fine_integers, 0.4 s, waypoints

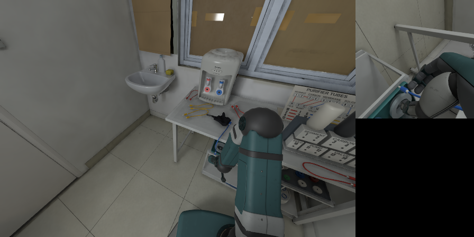R 497 -4 622, 49 -57 -66, 43 82 -38, 23, tips 15 29 123, 21 66 124, 4 69 125. Base. Camera 22 190 1397, 73 15 -66, 20 -98 0
49718,-434,62209,3848,23751,-6963,2303,1543,2939,12342,2073,6600,12446,399,6885,12495,0,0,0

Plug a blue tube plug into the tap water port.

54418,2485,59053,5373,21085,-4672,3006,1477,2427,12459,2073,6903,12576,399,6949,12552,-1,0,0
